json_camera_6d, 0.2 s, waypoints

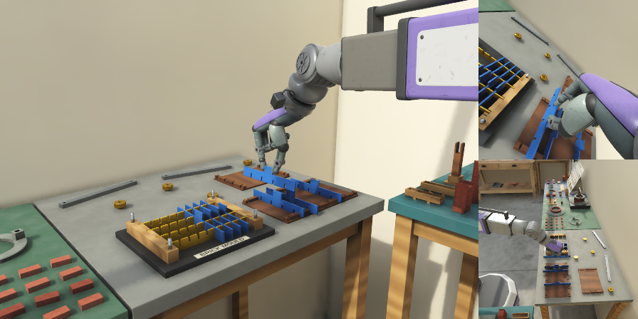R 61 12 836, 2 96 27, -63 -20 75, 3, tips 15 30 122, 16 64 122, 7 32 70, -8 28 65, -17 31 57. Base. Camera 337, -1 -96 -27
{"arm": {"position": [0.061, 0.012, 0.836], "rotation": [-0.776, 0.183, -0.603, -0.630, -0.200, 0.750], "gripper": 0.003, "thumb": [0.015, 0.030, 0.122], "index": [0.016, 0.064, 0.122], "middle": [0.007, 0.032, 0.070], "ring": [-0.008, 0.028, 0.065], "little": [-0.017, 0.031, 0.057]}, "base": [0.000, 0.000, 0.000]}

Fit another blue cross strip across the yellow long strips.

{"arm": {"position": [0.061, 0.013, 0.836], "rotation": [-0.776, 0.183, -0.603, -0.630, -0.200, 0.750], "gripper": 0.000, "thumb": [0.017, 0.043, 0.117], "index": [0.018, 0.049, 0.119], "middle": [0.007, 0.032, 0.070], "ring": [-0.009, 0.028, 0.063], "little": [-0.016, 0.030, 0.058]}, "base": [0.000, 0.000, 0.000]}
